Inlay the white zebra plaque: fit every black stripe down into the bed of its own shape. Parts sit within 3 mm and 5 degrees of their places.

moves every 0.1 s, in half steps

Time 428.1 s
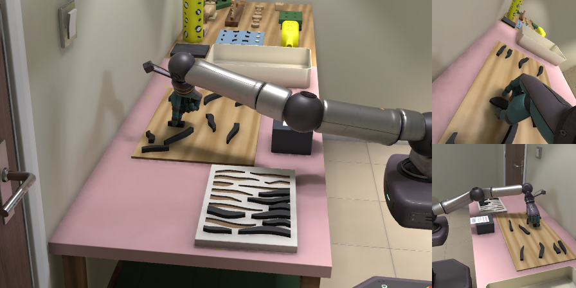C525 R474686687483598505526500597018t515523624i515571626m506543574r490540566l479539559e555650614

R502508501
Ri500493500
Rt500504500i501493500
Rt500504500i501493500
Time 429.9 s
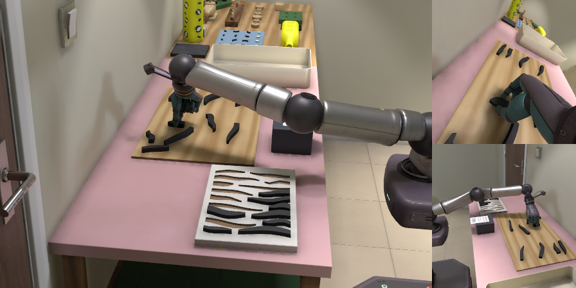C525 R475687687483598505526500597009t515529624i515562626m506544564r490541557l479541551e555650613

R502484500m500501498r499502499l500501499
R501466498500498500500
R505454486500486500500
R512454472500472500500
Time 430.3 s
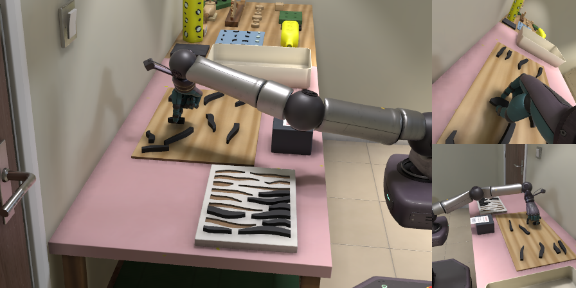C525 R475683686483598504523500597009t515529624i515562626m506545563r490543556l478542551e556648613

R516464459500458500500e523466420
R519474452500452500500e529466412
R520482449500448500500e534464415
R518486448500448500500
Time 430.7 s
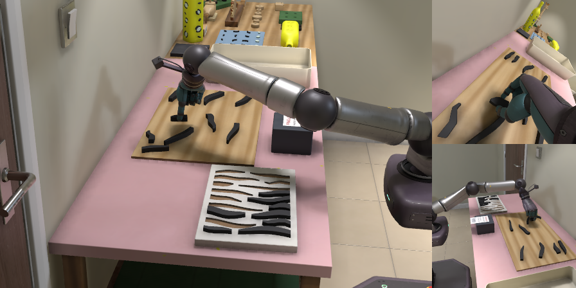C525 R477679678483599500498500600009t515529624i515562626m506545563r490543556l478542551e560643601

R520490448500448500500
R518490448500448502500
R520492449500446502500
R520494449500446500500
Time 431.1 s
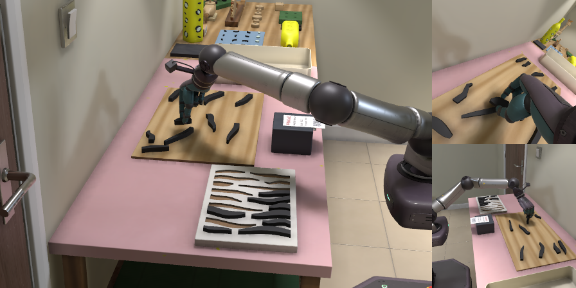C525 R480678670483598495470500595009t515529624i515562626m506545563r490543556l478542551e567635591

R520494448500446500500e544442470
R518494448500448500500
R518494448500448500500
R518494448500448500500
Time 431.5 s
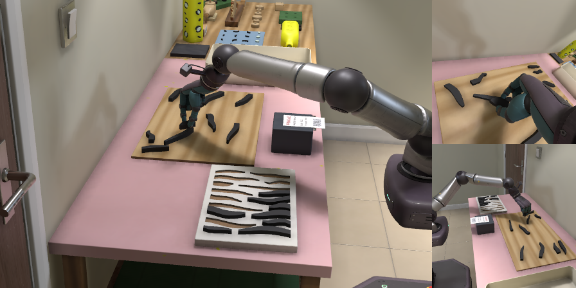C525 R482677662486598490445500583009t515529624i515562626m506545563r490543556l478542551e574625587

R518494448500446500500
R518494448500446500500
R518496448500446500500
R518496448500446500500e541442523
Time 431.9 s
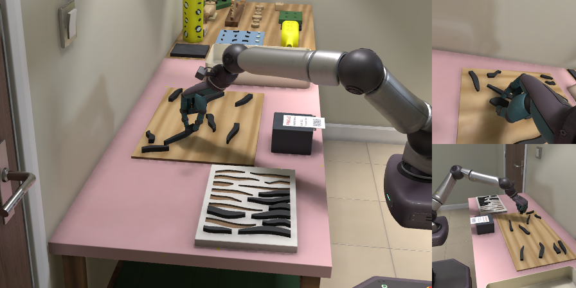C525 R485677653489599487423500564009t515529624i515562626m506545563r490543556l478542551e581614589

R517496446500446502500e538446528
R518496448498446500500e535452530
R517496446498446500500
R518496448500448500500
